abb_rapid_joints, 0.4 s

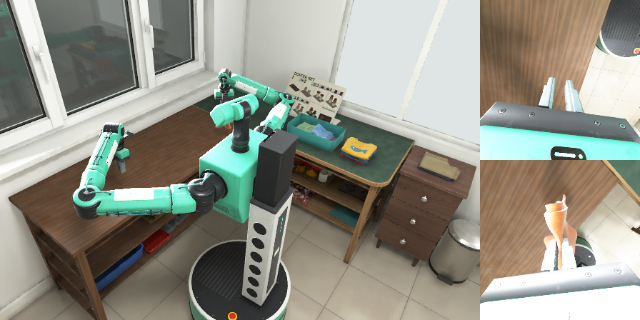R joints 97 81 -77 105 -83 108 -107, 480 -510 973, 1 1 -100, -74 -67 -1, 8. L joints 95 47 -80 105 97 -101 -34, 560 222 944, 0 0 -100, -100 8 0, 18. Torso joints 489. Base. Camera -541 1024 1963, 40 -70 -60, -85 -53 5
T_ROB_R: MoveAbsJ [97.2,81.1,-77.4,105.2,-83.3,108.0,-106.8], vmax, fine, tool0;
T_ROB_R: g_MoveTo 8.5;
T_ROB_L: MoveAbsJ [94.8,46.5,-80.3,105.4,96.9,-101.5,-34.4], vmax, fine, tool0;
T_ROB_L: g_MoveTo 18.4;
Set_torso [488.8];
Set_base [0.0,0.0,0.0];

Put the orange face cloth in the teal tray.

T_ROB_R: MoveAbsJ [96.3,88.0,-76.0,102.6,-85.2,109.2,-108.9], vmax, fine, tool0;
T_ROB_R: g_MoveTo 0.7;
Set_base [0.0,-0.1,0.0];
